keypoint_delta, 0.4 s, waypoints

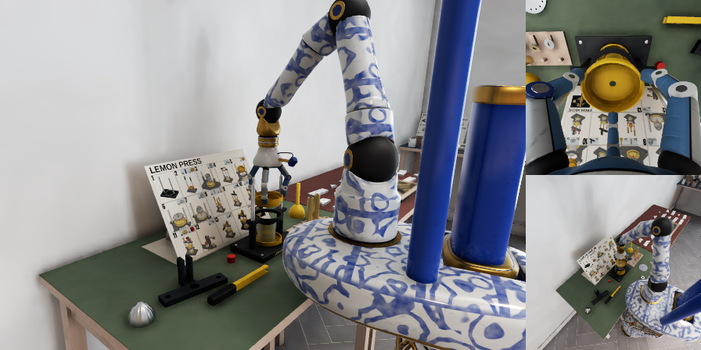R 20 320 1030, 1 100 1, -93 1 -37, 88, tips 0 -53 146, 44 25 146, -45 25 147. Base. Camera 493, 1 24 97, 100 -2 0

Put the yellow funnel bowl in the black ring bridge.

R501525500485500495513499506t500511499i485492498m515492498 B500500500
